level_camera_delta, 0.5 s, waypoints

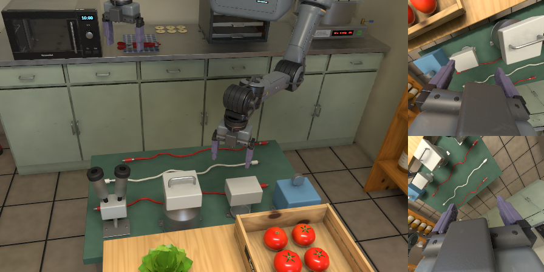R -227 403 1061, 0 100 0, -95 0 33, 94. L 115 672 844, 0 100 0, -95 0 32, 94. Base. Camera 966, 3 57 82, 100 -5 0

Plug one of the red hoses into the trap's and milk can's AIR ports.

R500500500500500500500 L500500499500500500500 B543385659
